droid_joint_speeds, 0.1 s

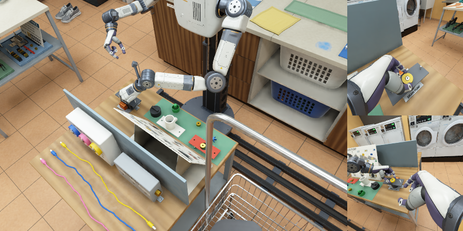R joints -16 47 19 123 84 -59 26, 433 -270 187, 0 74 -67, 100 0 0, 21, tips 15 22 124, 15 72 125, 6 43 75, -10 40 67, -21 39 60. L joints 41 10 -53 83 40 -56 41, 566 -110 73, -18 -47 -87, -94 34 2, 20, tips 16 -20 125, 15 -66 126, 6 -44 67, -10 -41 60, -21 -41 55. Torso joints 818. Base. Camera 1075 786 1146, -41 -45 -79, -65 75 -8

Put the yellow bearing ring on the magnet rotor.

[0.00, 0.00, 0.00, 0.01, -0.01, 0.00, 0.01, 0.77, 0.000, 0.000, 0.000, 0.000, 0.000, 0.000, 0.000, 0.000, 0.000, 0.000, 0.000, 0.000, 0.000, 0.000, 0.000, 0.00, 0.00, 0.00, 0.00, 0.00, 0.00, 0.00, 0.95, 0.000, 0.000, 0.000, 0.000, 0.000, 0.000, 0.000, 0.000, 0.000, 0.000, 0.000, 0.000, 0.000, 0.000, 0.000, 0.000, 0.000, 0.000, 0.00]
